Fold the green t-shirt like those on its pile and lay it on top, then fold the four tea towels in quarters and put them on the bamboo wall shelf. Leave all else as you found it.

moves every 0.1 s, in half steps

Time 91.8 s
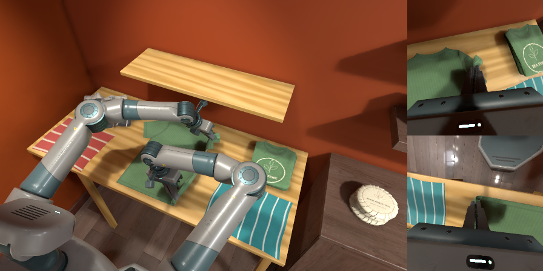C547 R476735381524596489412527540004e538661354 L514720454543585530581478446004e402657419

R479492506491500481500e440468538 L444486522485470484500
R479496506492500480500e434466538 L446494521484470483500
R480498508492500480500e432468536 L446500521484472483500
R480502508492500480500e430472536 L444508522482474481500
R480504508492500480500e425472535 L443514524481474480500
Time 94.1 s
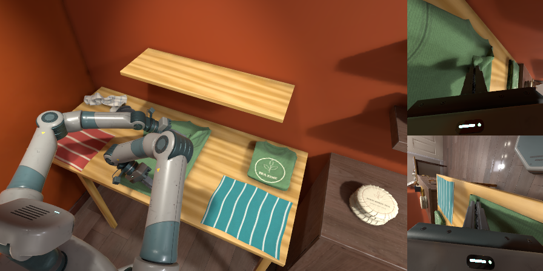C547 R464741386570564469441577526004e480650376 L481740469575563518564423501004e350683433

R504500496 L503498494
L504498493
hold
hold
hold
R501496499500502500524 L500498497501500501524
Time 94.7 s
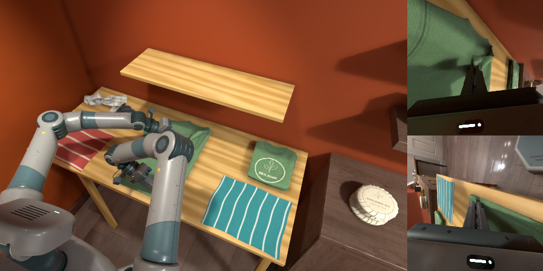C547 R465741386570564469441577526004e481650376 L482740468575563518564423501004e350683433

R499490499503502506500 L497492500501500507500
R496486501507502513500 L493486498502500514500
R491490503511500523500 L487490501501500524500
R490490504515500530500 L484488504500500533500
R490492501516500534500 L483490502500500538500
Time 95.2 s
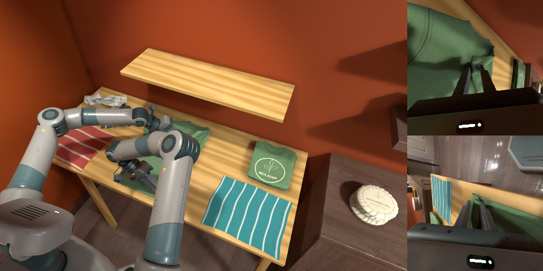C547 R463739387563573472434569530028e487647373 L480738469568572518573431501028e354678432

R490494501516502534500 L486492500500500538500
R493496501513502529500 L487494501500500533500
R494496503511500523500 L490496501499500525500
L492496500500500517500
R497498497504500507500 L496498498
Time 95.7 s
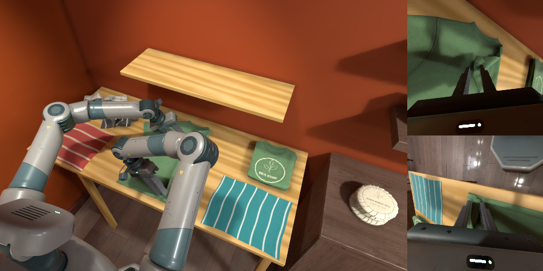C547 R462738388547586479422551536028e500644369 L477738469550585517586449501028e363670432

hold
hold
hold
R504496499501500504472e510496496 L506492497504498504472e516486496
R509494495503500509500 L510486496508498509500
